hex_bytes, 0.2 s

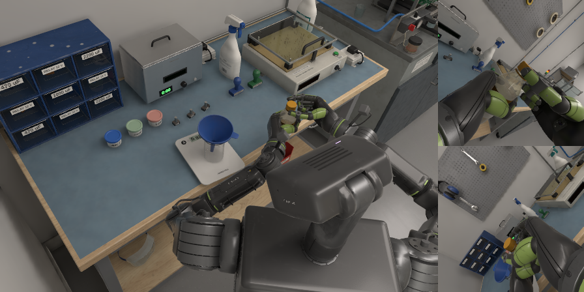R 254 742 802, -100 -1 7, 7 0 100, 26, tips 15 18 124, 15 75 125, 6 43 74, -10 40 67, -22 39 60. L 290 818 834, 83 8 56, 55 11 -83, 0, tips 21 -40 118, 21 -51 120, 5 -40 118, -11 -47 119, -27 -62 109. Camera 1004, 4 76 65, 100 -5 0

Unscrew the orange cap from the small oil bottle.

800800800800800800CB67FF8577FA8047CA803800800800800800800800800800800800800800800800FFF800800800800800800800800800800800800800800800
